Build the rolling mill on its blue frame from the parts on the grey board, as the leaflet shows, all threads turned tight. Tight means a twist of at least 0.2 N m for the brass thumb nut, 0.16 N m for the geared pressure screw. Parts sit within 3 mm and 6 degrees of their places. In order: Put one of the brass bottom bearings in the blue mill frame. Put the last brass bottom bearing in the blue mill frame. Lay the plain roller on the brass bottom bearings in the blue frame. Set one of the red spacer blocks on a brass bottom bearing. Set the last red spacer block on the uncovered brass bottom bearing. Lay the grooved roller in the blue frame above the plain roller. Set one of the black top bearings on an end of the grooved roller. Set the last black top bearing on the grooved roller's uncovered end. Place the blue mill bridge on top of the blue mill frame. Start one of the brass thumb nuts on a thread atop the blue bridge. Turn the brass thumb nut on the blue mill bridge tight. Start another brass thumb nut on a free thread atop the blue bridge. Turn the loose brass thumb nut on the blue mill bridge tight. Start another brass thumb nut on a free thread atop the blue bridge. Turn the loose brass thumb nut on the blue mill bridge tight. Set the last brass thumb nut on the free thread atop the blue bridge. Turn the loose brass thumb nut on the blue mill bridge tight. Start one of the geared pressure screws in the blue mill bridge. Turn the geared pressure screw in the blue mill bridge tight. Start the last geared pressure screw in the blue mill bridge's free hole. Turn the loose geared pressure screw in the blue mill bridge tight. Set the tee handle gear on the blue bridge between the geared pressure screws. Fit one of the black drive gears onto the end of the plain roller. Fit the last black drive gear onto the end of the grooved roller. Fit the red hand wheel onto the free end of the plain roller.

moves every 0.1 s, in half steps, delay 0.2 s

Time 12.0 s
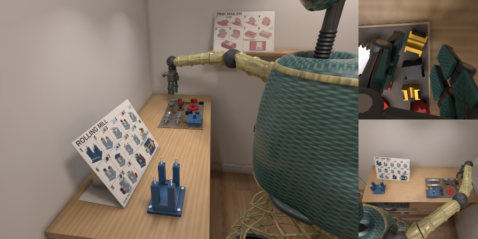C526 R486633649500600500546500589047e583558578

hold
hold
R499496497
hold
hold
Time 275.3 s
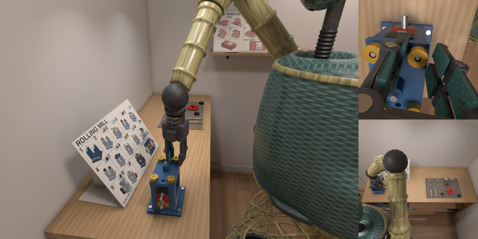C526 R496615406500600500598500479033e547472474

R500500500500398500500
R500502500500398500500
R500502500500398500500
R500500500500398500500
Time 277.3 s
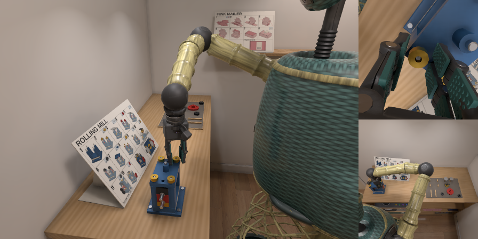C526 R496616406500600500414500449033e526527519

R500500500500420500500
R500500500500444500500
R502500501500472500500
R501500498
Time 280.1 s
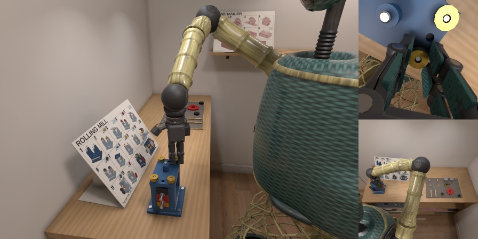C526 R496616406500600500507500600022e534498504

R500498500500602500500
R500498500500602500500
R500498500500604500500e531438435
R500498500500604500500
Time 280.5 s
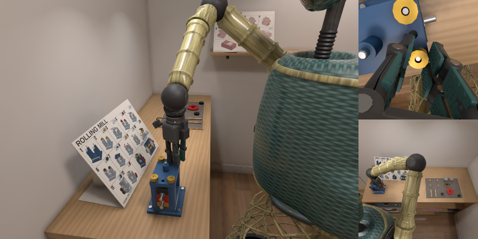C526 R496616406500600500576500565022e539487493

R500498500500602500500
R500498500502598501500
R500498500502580501500
R500498500502556501500
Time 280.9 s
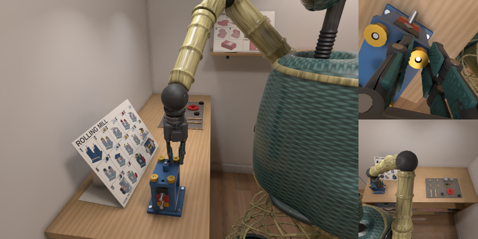C526 R496616406500600499599500483022e546475478

R500498500500528500500
hold
hold
hold
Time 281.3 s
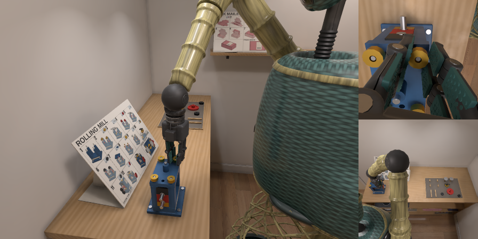C526 R496616406500600500591500458022e548472472

hold
R501496498
hold
hold
R501496498500500500511
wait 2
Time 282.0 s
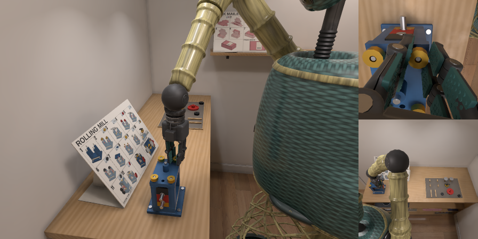C526 R496616406500600500591500458024e548472472

hold
R500500500500496500500
R500500500500476500500
R500500500502452501500
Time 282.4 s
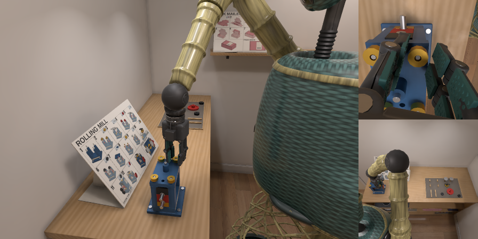C526 R496615406500600500592500462033e548472472

R501500503502426501500
R501502503500406500500
R499502502500398500500
R500500500500398500500
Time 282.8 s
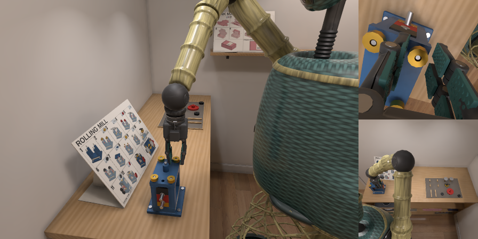C526 R496616406500600500599500511033e543478484

R501500498500398500500
R500500500502398501500
R500500500502398501500
R500500500500398500500
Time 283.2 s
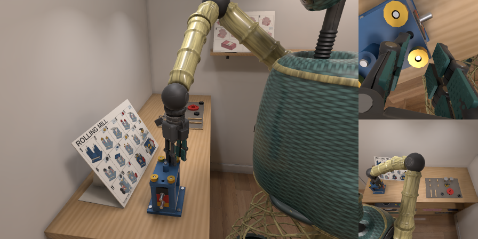C526 R496615406500600500562500578033e537491498

R500502500501398498500
R500502500500398500500
R501500498500398500500
R500500500500398500500
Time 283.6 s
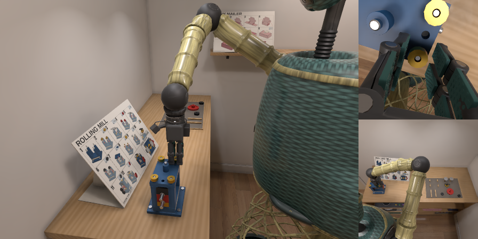C526 R496616406500600500479500598033e532504508

R500500500500398500500
R500502500502398501500
R500500500502398501500
R501500498500398500500
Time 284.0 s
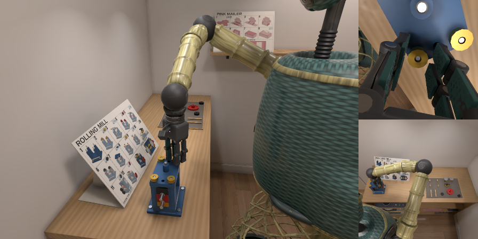C526 R496616406500600500422500562033e529515514

R501500498500398500500
R500502500500398500500
R500500500500396500500
R500500500500396500500
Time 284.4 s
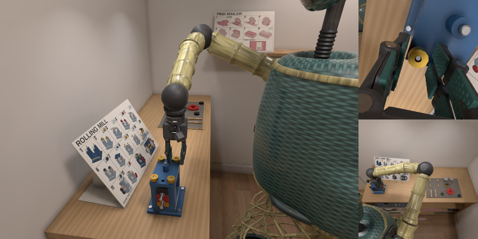C526 R496615406500600500401500489033e526524518

R500500500502398501500
R500500500502402501500
R500500500500422500500
R501500498500446500500
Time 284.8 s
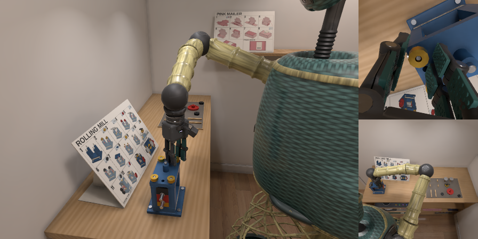C526 R496616406500600500437500423033e525531520

R502500501500472500500
hold
hold
R500500500500500500479
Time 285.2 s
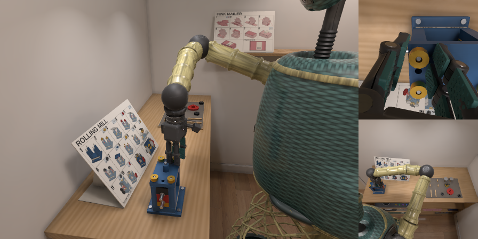C526 R496615406500600500458500409033e525534521

hold
hold
hold
R500500500503506499500
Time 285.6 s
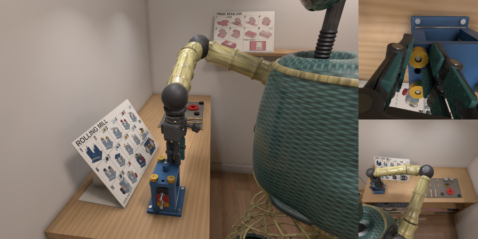C526 R496615406500600499459499409022e525534521

R500500500501524498500
R500500500500548500500
R500500500500574500500
R500500500500594500500
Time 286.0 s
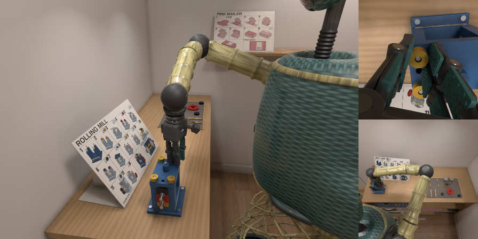C526 R496615406500600500442500418021e525532520

R500500500500602500500
R500500500500604500500e507468490
R500500500500602500500
R500500500500602500500
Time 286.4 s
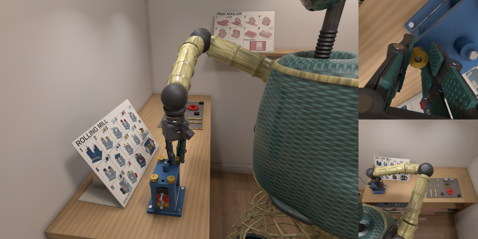C526 R496616406500600500401500489021e526525518

R500500500500602500500
R500500500502602501500
R500500500500604500500
R500500500500604500500
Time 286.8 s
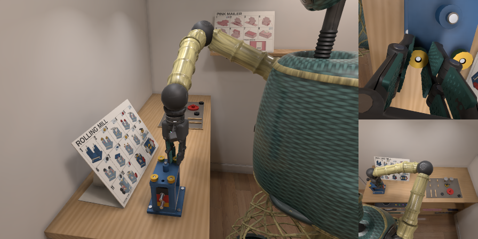C526 R496616406500600500422500562021e528515514

R500500500500602500500
R500500500501602498500
R500500500501604498500
R500500500500604500500
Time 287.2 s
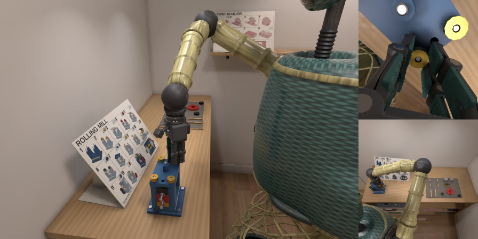C526 R496616406500600500479500598021e531505508

R500500500500602500500
R500500500500602500500
R500500500500602500500
R501500498502602501500
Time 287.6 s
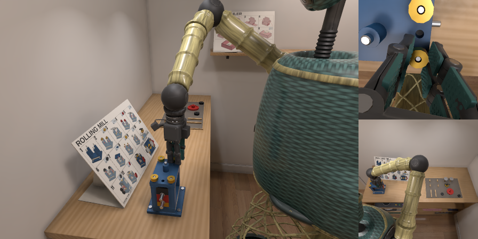C526 R496616406500600499555500584021e536494500

R501498498502602501500
R501498498501602498500
R501498498501602498500
R501498498500598500500
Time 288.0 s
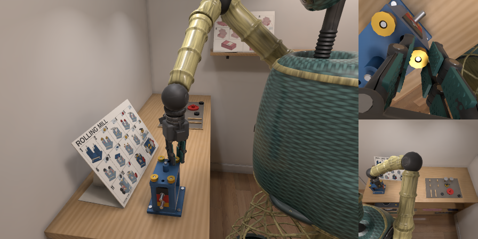C526 R496616406500600499598500520021e541482488

R501498498502580501500
R501498498502554501500
R501498498500528500500
hold
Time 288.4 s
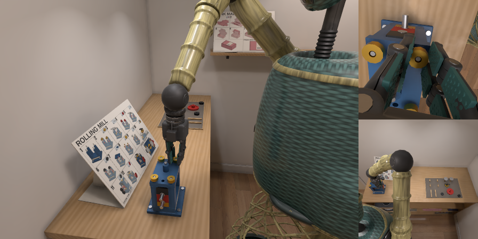C526 R496616406500600500592500462021e547473475

hold
R501498498500498500512
hold
hold
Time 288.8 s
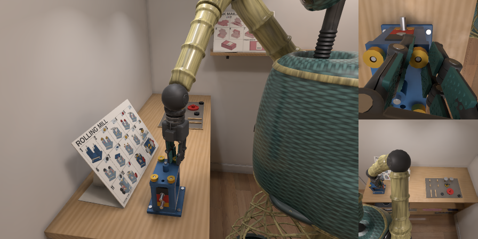C526 R496616406500600500591500458026e547473474

hold
R499500502500494500500
R500500500500476500500
R500500500500454500500
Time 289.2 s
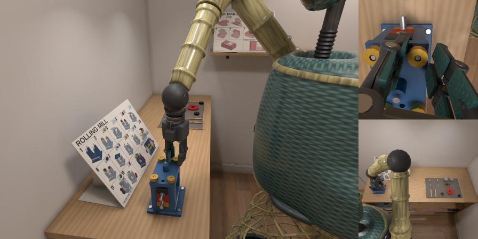C526 R496616406500600500591500460033e547473474

R499500502500428500500
R500500500500410500500
R500502500500402500500
R500500500500400500500e473550558
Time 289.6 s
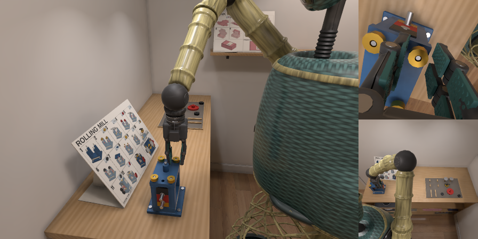C526 R496616406500600500598500519033e542480486

R500500500500402500500
R500500500502402501500
R500502500502400501500
R500500500500402500500
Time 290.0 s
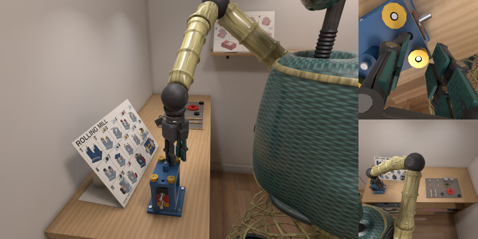C526 R496616406500600500558500582033e536491498

R502500501500402500500
R502500501500402500500
R500502500500400500500
R500502500500400500500
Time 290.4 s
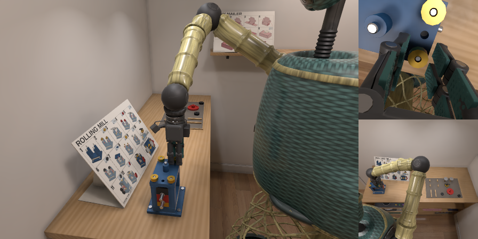C526 R496616406500600500496500600033e532503508

R501500498500400500500
R500500500502402501500
R500500500502402501500
R500500500500400500500
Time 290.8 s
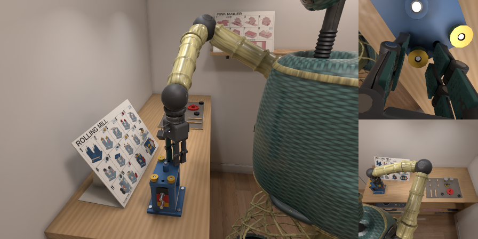C526 R496616406500600500422500562033e529514513

R501500498500400500500
R500502500500400500500
R501500498500400500500
R500500500502406501500
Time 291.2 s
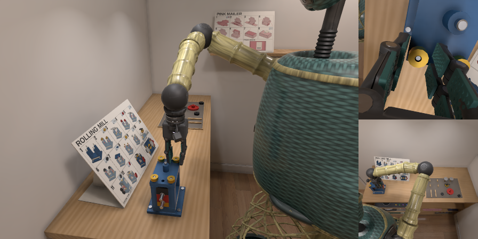C526 R496616406500600500400500490033e527523517

R500500500502424501500
R500500500500446500500
R500500500500474500500
hold
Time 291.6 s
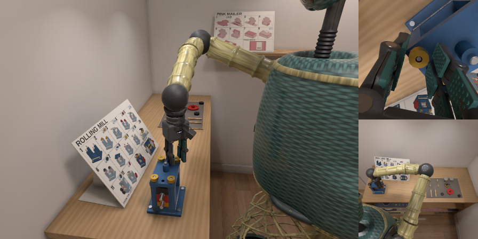C526 R496616406500600500418500443033e525529519

hold
R501500498500500500479
hold
R500500500
hold
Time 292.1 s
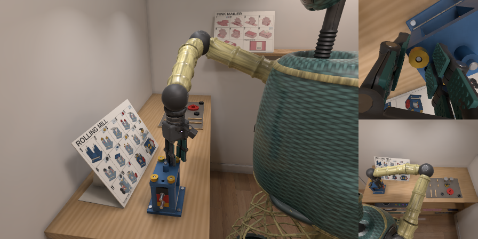C526 R496616406500600500418500442023e525529519

R500500500500506500500
R500500500500524500500
R500500500500546500500
R500500500500574500500
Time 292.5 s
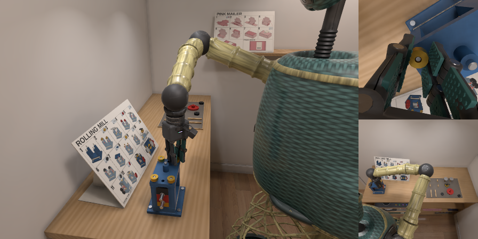C526 R496616406500600500414500449021e525528519

R500500500500594500500
R500500500500602500500e508468488
R500500500500604500500
R500500500500604500500
